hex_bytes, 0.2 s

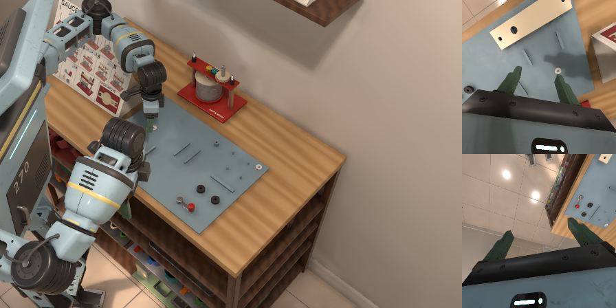R -184 1053 734, 0 100 0, 15 -1 99, 110. L -214 1318 1220, -12 99 -1, -16 0 99, 68. Base. Camera 1450, 4 77 63, 100 -5 0

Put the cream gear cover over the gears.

8008008008008008000008E176A8927B97A89DD625800800800
